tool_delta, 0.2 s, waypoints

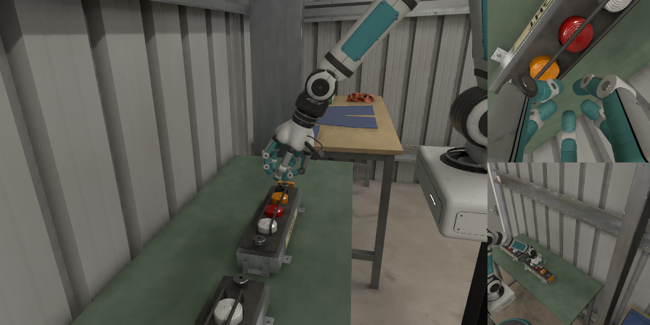R 78 344 827, -39 91 12, -80 -40 45, 29, tips 0 -23 147, 21 -7 147, 13 18 146, -13 18 147, -22 -7 147. Base. Camera 490, -2 35 94, 100 4 0

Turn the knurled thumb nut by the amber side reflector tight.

R544493499494506458499t500501500i500500500m500500500r500500500l500500500 B500500500
